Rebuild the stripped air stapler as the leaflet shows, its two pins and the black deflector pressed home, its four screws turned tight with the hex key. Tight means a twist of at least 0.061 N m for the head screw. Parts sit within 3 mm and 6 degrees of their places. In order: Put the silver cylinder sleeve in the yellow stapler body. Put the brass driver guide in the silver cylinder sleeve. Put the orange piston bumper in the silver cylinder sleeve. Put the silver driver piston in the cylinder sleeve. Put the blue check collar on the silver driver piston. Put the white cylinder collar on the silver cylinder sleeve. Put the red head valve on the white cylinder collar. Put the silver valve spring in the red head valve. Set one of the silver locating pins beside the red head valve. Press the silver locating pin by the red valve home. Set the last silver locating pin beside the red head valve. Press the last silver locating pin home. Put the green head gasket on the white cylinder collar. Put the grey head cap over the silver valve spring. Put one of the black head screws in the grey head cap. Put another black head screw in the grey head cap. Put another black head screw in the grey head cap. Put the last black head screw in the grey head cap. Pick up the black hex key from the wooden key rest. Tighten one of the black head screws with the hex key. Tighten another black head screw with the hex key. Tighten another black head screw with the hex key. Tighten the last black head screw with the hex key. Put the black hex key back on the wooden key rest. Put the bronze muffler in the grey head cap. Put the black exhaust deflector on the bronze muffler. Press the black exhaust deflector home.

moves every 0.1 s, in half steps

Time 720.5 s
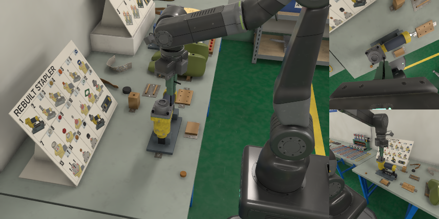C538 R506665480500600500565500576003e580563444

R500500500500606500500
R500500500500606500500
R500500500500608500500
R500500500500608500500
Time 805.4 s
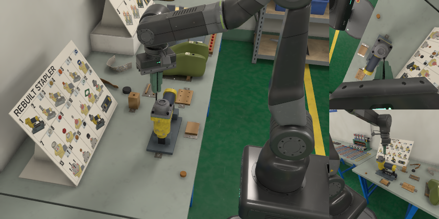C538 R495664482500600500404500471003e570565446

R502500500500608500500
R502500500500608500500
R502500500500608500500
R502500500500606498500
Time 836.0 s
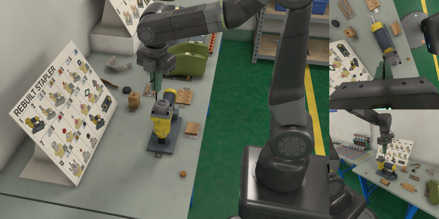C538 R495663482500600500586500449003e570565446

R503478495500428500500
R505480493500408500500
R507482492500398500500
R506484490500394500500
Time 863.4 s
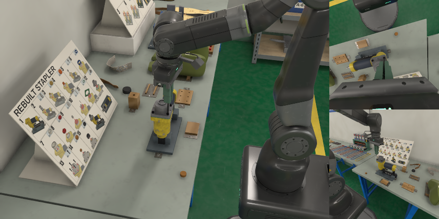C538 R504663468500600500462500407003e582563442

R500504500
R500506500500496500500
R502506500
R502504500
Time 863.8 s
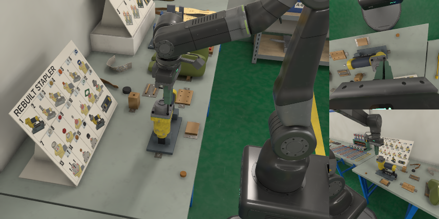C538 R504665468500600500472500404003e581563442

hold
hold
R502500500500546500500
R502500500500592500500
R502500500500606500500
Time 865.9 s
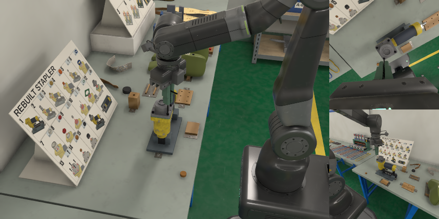C538 R504665468500600500571500571003e581563442

R502500500500608500500
R502500500500608500500
R502500500498608500500
R502500500498608500500
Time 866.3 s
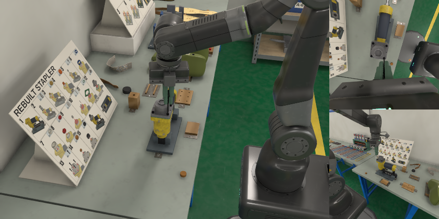C538 R504665468500600500600500496003e582563442

R502500500500608498500
R502500500500606498500
R502498500500598500500
R502492500500554500500
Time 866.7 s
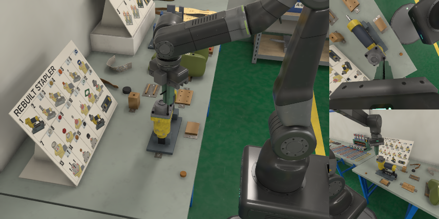C538 R504665468500600500567500426003e581563442

R502486500500500500500
R502490500500448500500
R500496500500412500500
R500500500500398500500
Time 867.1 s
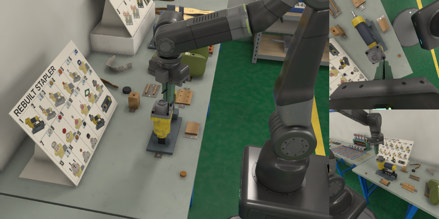C538 R504663468500600500586500450003e582563442

R500500500500394500500
R500500500500394500500
R500498500500394500500
R502498500500394500500
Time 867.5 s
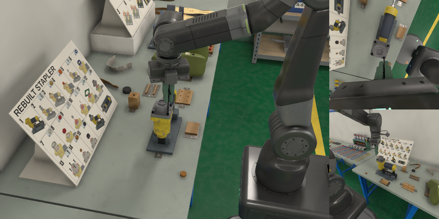C538 R504663468500600500596500528003e582563442

R502500500500394500500
R500500500500394500500
R500500500500394500500
R500500500500394500500
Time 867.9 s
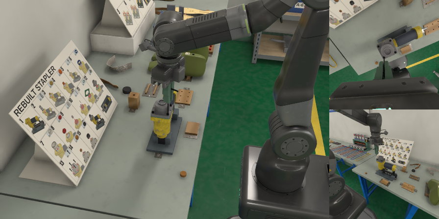C538 R504663468500600500555500584003e582563442

R502500500500394500500
R502500500500394500500
R500500500500394502500
R500500500500394502500
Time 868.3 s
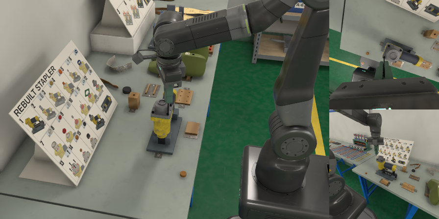C538 R504664468500600500467500594003e582563442

R502498500500394500500
R502498500502394500500
R500500500502394500500
R500500500500394500500
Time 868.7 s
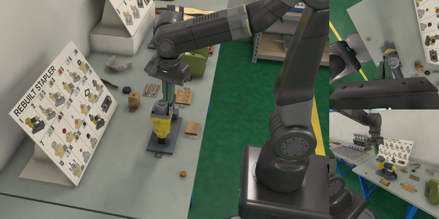C538 R504663468500600500409500541003e582563442

R500500500500394500500
R500500500500394500500
R500500500500394500500
R502498500500394500500
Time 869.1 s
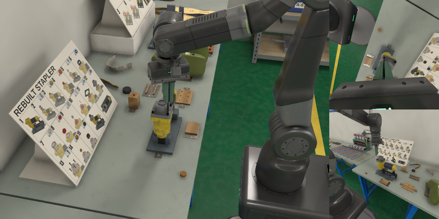C538 R504664468500600500408500462003e582563442

R502498500500394500500
R500500500500394500500
R500500500500400500500
R500502500500438500500
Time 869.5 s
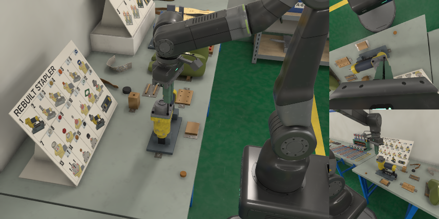C538 R504664468500600500463500407003e582563442

R502504500
R502506500
R502508500500500500500
hold
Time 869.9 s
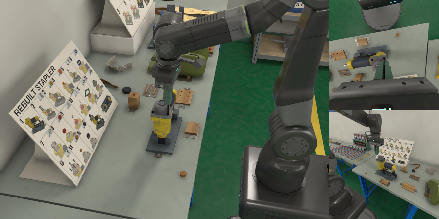C538 R504665468500600500471500404003e582563442

hold
hold
R502500500500544500500
R502500500500588500500
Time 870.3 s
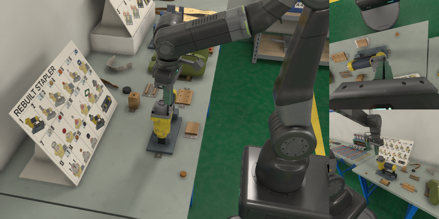C538 R504665468500600500467500406003e582563442

R502500500500602500500
R502500500500602500500
R502500500500604500500
R502500500498604498500
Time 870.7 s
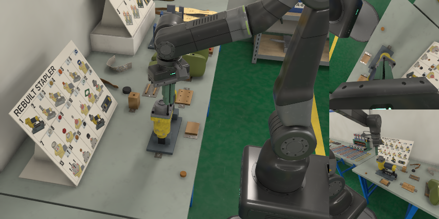C538 R504665468499600500406499465003e582563442

R502500500498604498500
R502500500500604498500
R502500500500602498500
R502500500500602500500
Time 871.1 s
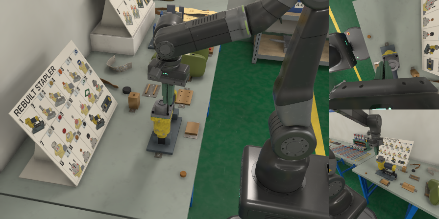C538 R504665468500600500409500542003e581563442

R502500500500604500500
R502500500500604498500
R502500500500604498500
R502500500500604500500
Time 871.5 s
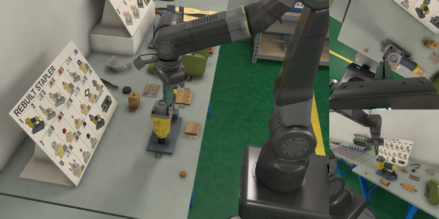C538 R504665468500600500467500594003e581563442

R502500500500604500500
R502500500498604500500
R502500500498602498500
R502500500498602498500
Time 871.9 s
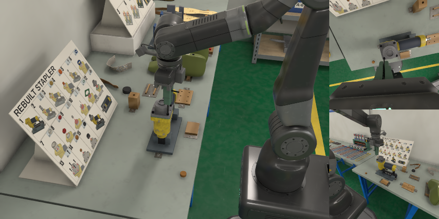C538 R504665468499600500535500594003e581563442

R502500500500604500500
R502500500500604500500
R502500500500604500500
R502500500500604498500
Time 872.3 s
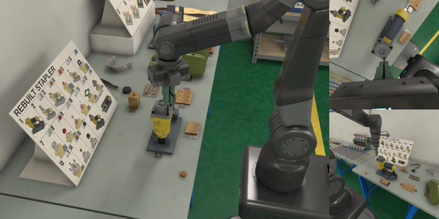C538 R504665468500600500595500532003e582563442

R502500500498602500500
R502500500498602500500
R502500500500604500500
R502500498500604498500
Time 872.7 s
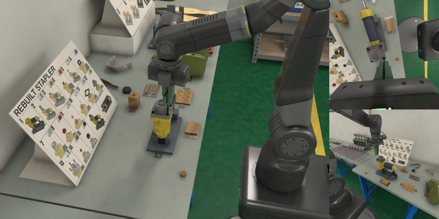C538 R504665468500600500593500464003e582563442

R502500500500604500500
R502500500500604500500
R502500500500604500500
R502500500500596500500
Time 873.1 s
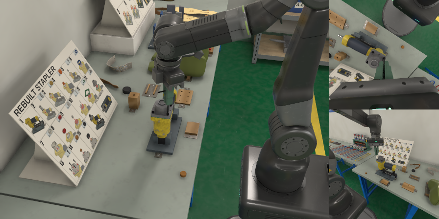C538 R504665468500600500540500408003e581563442

R502500500500560500500
R502500500500522500500
hold
hold
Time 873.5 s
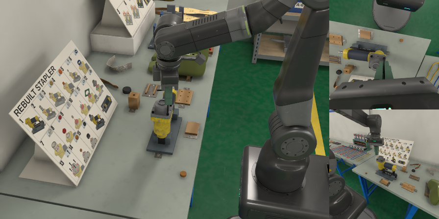C538 R504665468500600500505500400003e582563442

R502500500500494500500
R502500500500486500500
R502500500500482500500
R502500500500482498525
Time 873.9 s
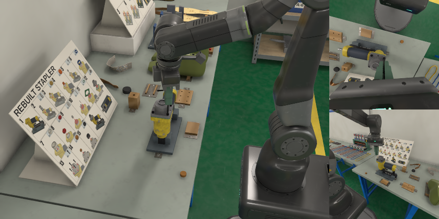C538 R504665468499600500513500401003e582563442

hold
hold
hold
hold
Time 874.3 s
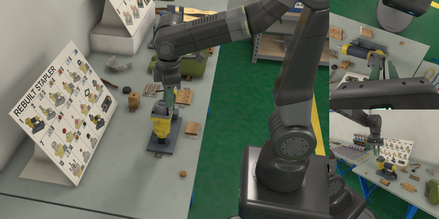C538 R504665468500600500518500402028e581563442

hold
hold
R500498500
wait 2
R500478500
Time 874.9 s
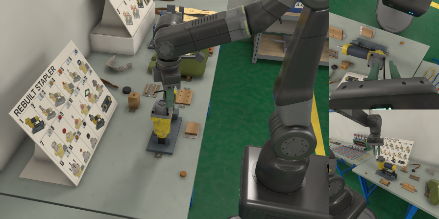C538 R504665468500600500518500402028e581563442

R500456500
R502444500
R502442500500496500500
R502440498501486496500
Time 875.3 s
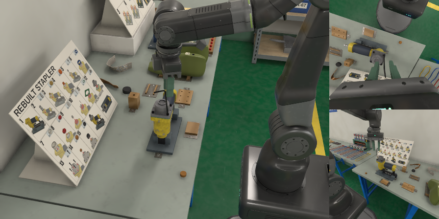C538 R504654468500600500519500402028e586563441

R503436495502474489492
R507440484506458482500
R511450473511442477500
R512478463515436474500
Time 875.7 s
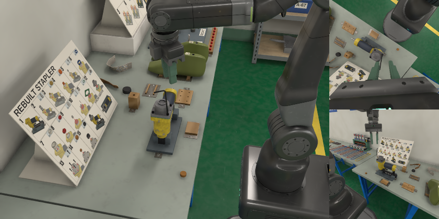C538 R505641465511599507548501412020e587563441

R512508461517436476500
R509528467520434479500
R506538478520434481500
R502546489523436485500
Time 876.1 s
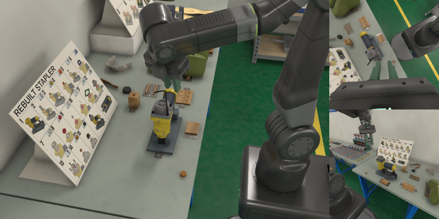C538 R507646458518594530585500447020e584563440

R500552498524436489500
R497554507525436493500
R494556518526436496500
R489554527524444499500
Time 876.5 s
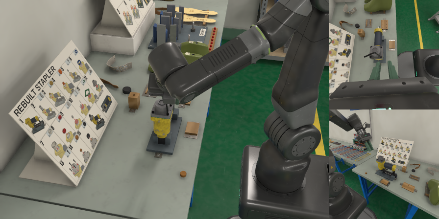C538 R506658459503584554600500494020e583563438

R491550533519458502500
R492542528511476502500
R497532523
R496526521
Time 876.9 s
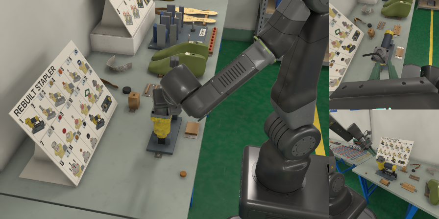C538 R504667465491578561599500515020e579563437

R498522521498500500480
R501514512
R501504504
hold
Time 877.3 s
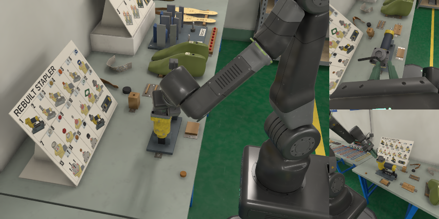C538 R504671468491579561599500515020e577563437

hold
hold
hold
hold
R506486501
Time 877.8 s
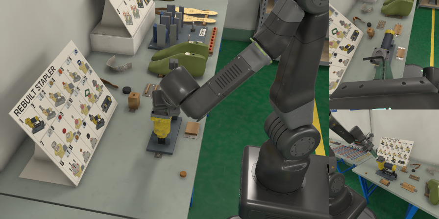C538 R504671468491579561599500515003e577563437

R516474499496502499500
R540474495485504497500
R564484494473506498500
R586504502458510495500
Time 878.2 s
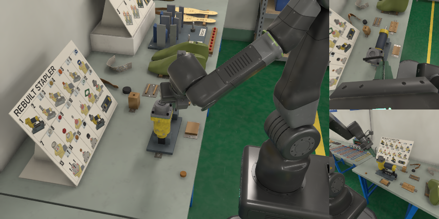C538 R512666467493585552599500512003e590562441

R594522510445512493500
R583538515439514495500
R567548516440514497500
R549554518442512496500
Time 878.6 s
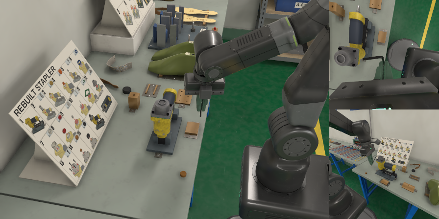C538 R529672469499599516600500504003e603563440

R537556521442512498500
R527562523441512501500
R522566526439512503500
R508572527438512505500
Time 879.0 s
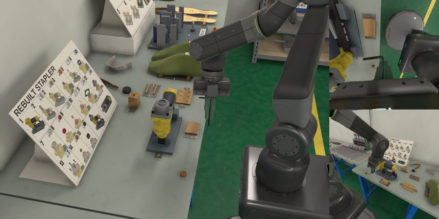C538 R537687475497594465600500493003e580563448

R494576528438514505500
R479576525444512506500
R465574520451510509500
R464560512464508506500
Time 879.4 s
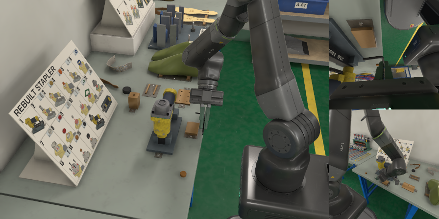C538 R533704480488569429599500484003e554579484

R471542506478506503500
R484528501490502502500
R496522499
R500514498
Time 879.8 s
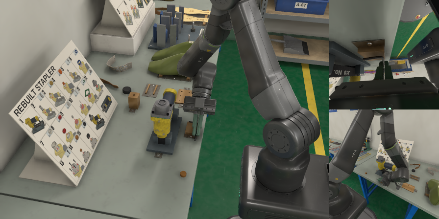C538 R529712482485561422598500481003e547588495

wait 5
R502498498
hold
hold
R502500498500500500513
hold
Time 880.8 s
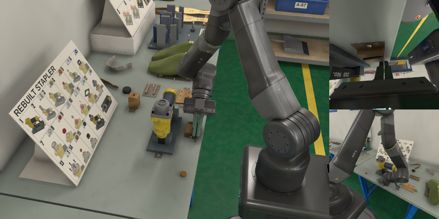C538 R529713481485561422598500481003e546589496

hold
hold
R500498498
hold
hold
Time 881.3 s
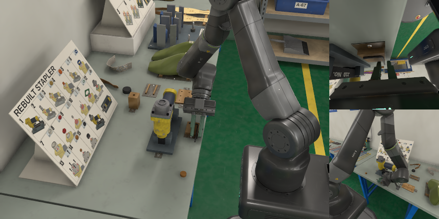C538 R528713481485561422598500481016e546589496

hold
R505486513
R508474529
R517472529502498500500
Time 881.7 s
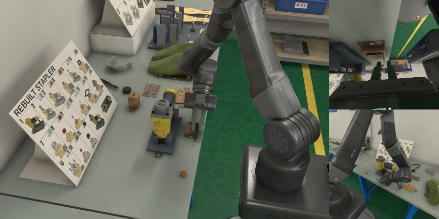C538 R529710485485561422598500481016e549587495

R525478519506492499500
R545478498512482499500
R560474475518470500522
R554474447525456501500
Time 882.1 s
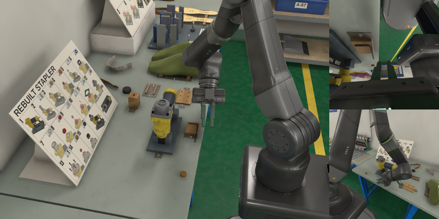C538 R540704484499570428600501499016e554581488

R537478426531446501500
R517484420534442505500
R504488425535440509500
R491494430532442514500
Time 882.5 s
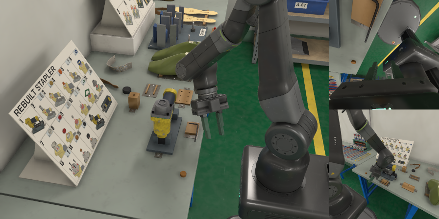C538 R543701467522586454590500543038e558570462

R483496432530442516500
R473498434527442521500
R465500434524442524500
R455506436522442526500
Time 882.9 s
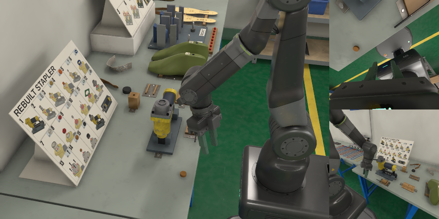C538 R536701453521596483562500578038e567565444

R444510439519442529500
R429518446515446530500
R421526456510452527500
R431526476506466519500
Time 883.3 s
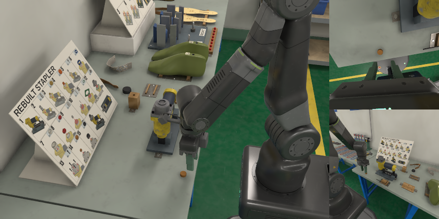C538 R523705442506600499531500595038e565566436

R450522495503478514500
R474514502
R492504502
hold
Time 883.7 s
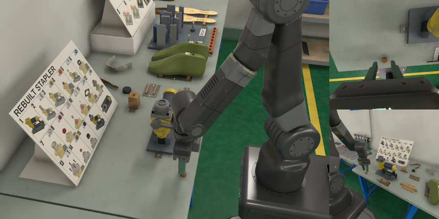C538 R516708442500600500521500598038e559567434

hold
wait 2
R500500502
R501500504
hold
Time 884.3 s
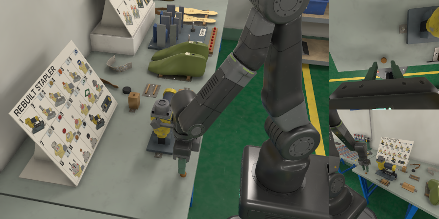C538 R516708442500600500522500598038e559568434

hold
hold
R504516499
R506532501
R504534501
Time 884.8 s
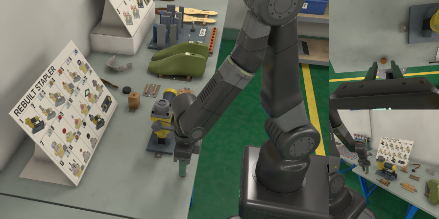C538 R516711442500600500521500598038e555569433

R502528502
R502516500
hold
hold
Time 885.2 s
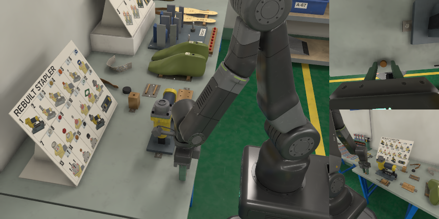C538 R517715442500600500521500598038e550571432

R500498502500500500478
hold
R500500500
hold
